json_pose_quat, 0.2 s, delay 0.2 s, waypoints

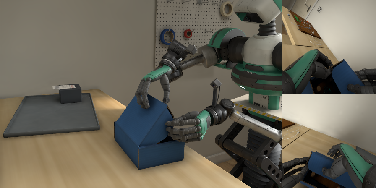R 592 36 171, 15 33 -93, 99 -7 14, 48, tips 17 16 124, 21 78 125, 4 79 124, -12 77 122, -27 78 109. L 585 113 128, 88 -45 -14, -46 -89 0, 1, tips 14 -36 124, 21 -51 125, 4 -53 125, -12 -56 121, -28 -49 110. Base. Camera 1033 746 430, -46 -85 -26, -88 48 1
{"right": {"position": [0.592, 0.036, 0.171], "rotation": [0.069, -0.711, -0.678, -0.172], "gripper": 0.048, "thumb": [0.017, 0.016, 0.124], "index": [0.021, 0.078, 0.125], "middle": [0.004, 0.079, 0.124], "ring": [-0.012, 0.077, 0.122], "little": [-0.027, 0.078, 0.109]}, "left": {"position": [0.585, 0.113, 0.128], "rotation": [0.154, 0.735, -0.177, 0.637], "gripper": 0.001, "thumb": [0.014, -0.036, 0.124], "index": [0.021, -0.051, 0.125], "middle": [0.004, -0.053, 0.125], "ring": [-0.012, -0.056, 0.121], "little": [-0.028, -0.049, 0.110]}, "base": [0.000, 0.000, 0.000]}

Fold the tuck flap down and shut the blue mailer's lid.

{"right": {"position": [0.599, 0.035, 0.168], "rotation": [0.068, -0.714, -0.674, -0.176], "gripper": 0.047, "thumb": [0.015, 0.017, 0.124], "index": [0.021, 0.079, 0.125], "middle": [0.004, 0.080, 0.125]}, "left": {"position": [0.585, 0.112, 0.129], "rotation": [0.153, 0.736, -0.177, 0.635], "gripper": 0.008, "thumb": [0.014, -0.032, 0.125], "index": [0.021, -0.055, 0.126], "middle": [0.004, -0.057, 0.125], "ring": [-0.012, -0.060, 0.121], "little": [-0.028, -0.053, 0.110]}, "base": [0.000, 0.001, -0.001]}
